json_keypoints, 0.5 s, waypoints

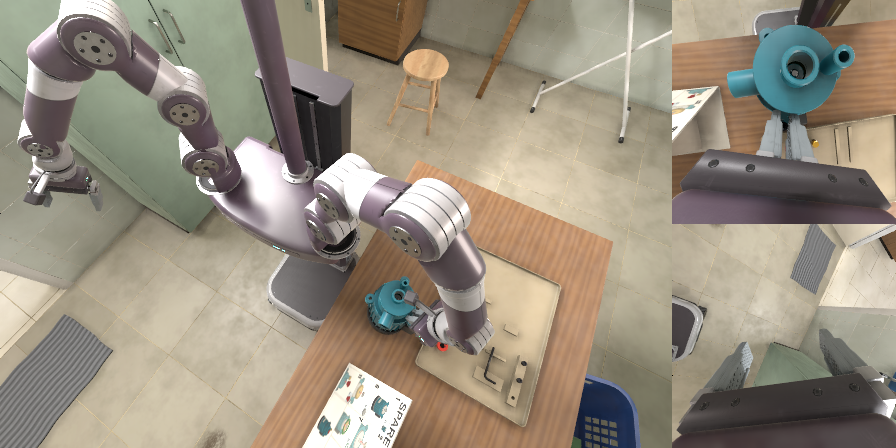R 323 -430 354, 32 -29 -90, 54 -73 42, 94. L 127 455 211, -11 -32 -94, -95 32 0, 12. Base. Camera 325 367 1004, -37 -24 -89, -49 87 -3
{"right": {"points": [284.9, -395.6, 462.0, 291.9, -388.8, 329.6, 353.8, -471.6, 377.6]}, "left": {"points": [140.0, 493.5, 323.7, 111.4, 460.6, 210.8, 141.7, 450.3, 210.6]}, "base": [0.0, 0.0, 0.000]}

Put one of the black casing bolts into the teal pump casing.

{"right": {"points": [284.9, -395.7, 461.9, 292.0, -389.0, 329.4, 353.7, -471.8, 377.6]}, "left": {"points": [140.5, 493.7, 308.0, 117.7, 459.1, 195.0, 136.6, 452.7, 194.9]}, "base": [0.1, 0.0, 0.000]}
